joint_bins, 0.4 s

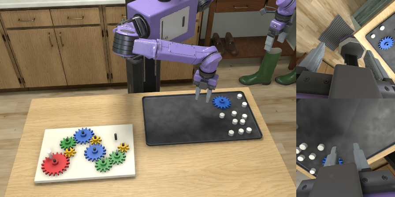R joints 123 40 58 106 -43 -92 147, 488 -170 978, 1 -5 -100, -90 -44 1, 36. L joints 147 20 30 78 -3 -96 53, 556 211 1125, 0 0 -100, 0 -100 0, 94. Torso joints 731. Base. Camera 1094 -1007 1912, -55 48 -68, 66 75 -1

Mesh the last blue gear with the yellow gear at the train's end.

107 75 138 90 132 141 136 98 128 128 128 128 128 128 128 255 128 128 128 128
